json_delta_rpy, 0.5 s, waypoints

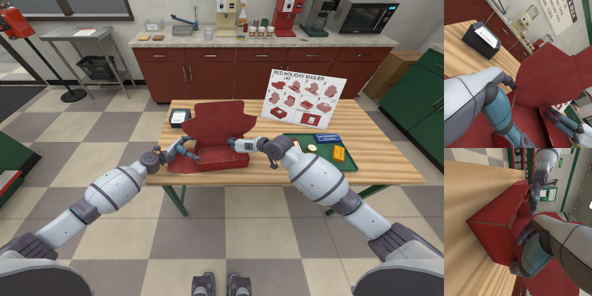R 673 -98 83, 81 6 -58, -8 100 -1, 47, tips 21 24 153, 29 92 154, 6 91 154. L 654 123 66, 6 -98 -19, -99 -9 14, 119, tips 24 32 141, 30 -107 156, 5 -148 142. Base. Head 0 52. Camera 133 0 716, 62 0 -79, 0 -100 0

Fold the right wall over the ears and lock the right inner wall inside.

{"right": {"position": {"x": 0.7, "y": 0.3, "z": -15.7}, "rotation": {"roll": -0.8, "pitch": 0.1, "yaw": 0.7}, "grip": 0.39, "thumb": {"thumb_x": 0.3, "thumb_y": 0.5, "thumb_z": 0.0}, "index": {"index_x": 0.4, "index_y": -0.8, "index_z": -0.1}, "middle": {"middle_x": 0.0, "middle_y": 0.1, "middle_z": 0.0}}, "left": {"position": {"x": -1.0, "y": -2.9, "z": -7.0}, "rotation": {"roll": 0.0, "pitch": -2.8, "yaw": -0.8}, "thumb": {"thumb_x": -19.0, "thumb_y": -3.3, "thumb_z": -0.4}, "index": {"index_x": -0.2, "index_y": 7.0, "index_z": 0.2}, "middle": {"middle_x": 0.1, "middle_y": 0.8, "middle_z": 0.7}}, "base": {"forward": 0.1, "left": -0.1, "turn_left": 0.0}}
